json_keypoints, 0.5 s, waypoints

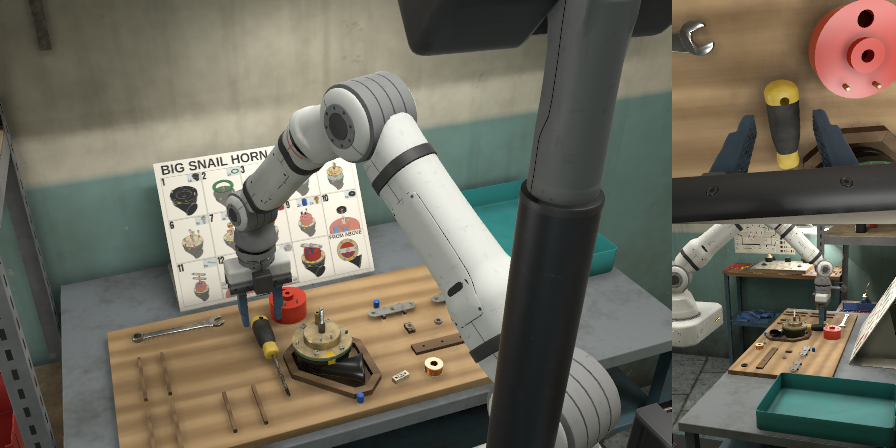R 613 205 928, -1 0 -100, 0 -100 0, 50. Base. Camera -400 420 1704, 82 -29 -50, -34 -94 -1
{"arm": {"points": [614.1, 205.1, 1048.0, 613.1, 239.6, 927.9, 612.8, 169.6, 928.2]}, "base": [0.0, 0.0, 0.000]}

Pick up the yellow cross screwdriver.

{"arm": {"points": [613.2, 205.0, 1010.9, 612.4, 239.5, 890.8, 612.1, 169.5, 891.0]}}
